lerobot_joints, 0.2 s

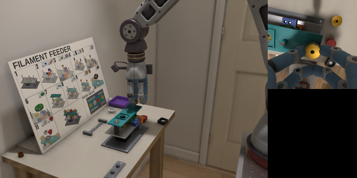R joints -1 19 117 -1 48 79, 744 7 113, -6 -1 -100, 23 -97 0, 18, tips 18 -17 145, 18 18 145, -18 4 141, -18 -4 141. Torso joints 383. Base. Camera 396 762 495, 41 -83 -37, -90 -44 -1
{"j1.pos": -1.2, "j2.pos": 18.6, "j3.pos": 116.6, "j4.pos": -0.9, "j5.pos": 48.0, "j6.pos": 78.8, "grip.pos": 15, "thumb_x.pos": 17.8, "thumb_y.pos": -16.5, "thumb_z.pos": 145.1, "index_x.pos": 18.4, "index_y.pos": 17.8, "index_z.pos": 145.3, "middle_x.pos": -18.4, "middle_y.pos": 4.4, "middle_z.pos": 140.6, "ring_x.pos": -18.4, "ring_y.pos": -4.2, "ring_z.pos": 141.0, "t1.pos": 383.1, "forward.pos": 0.0, "left.pos": 0.0, "turn_left.pos": 0.0}

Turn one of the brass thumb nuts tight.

{"j1.pos": -1.1, "j2.pos": 18.1, "j3.pos": 116.9, "j4.pos": 0.4, "j5.pos": 47.8, "j6.pos": 92.2, "grip.pos": 3, "thumb_x.pos": 18.3, "thumb_y.pos": 29.1, "thumb_z.pos": 111.2, "index_x.pos": 18.4, "index_y.pos": -40.4, "index_z.pos": 90.8, "middle_x.pos": -18.4, "middle_y.pos": -39.7, "middle_z.pos": 96.7, "ring_x.pos": -18.4, "ring_y.pos": 40.0, "ring_z.pos": 97.0, "t1.pos": 383.1, "forward.pos": 0.0, "left.pos": 0.0, "turn_left.pos": 0.0}
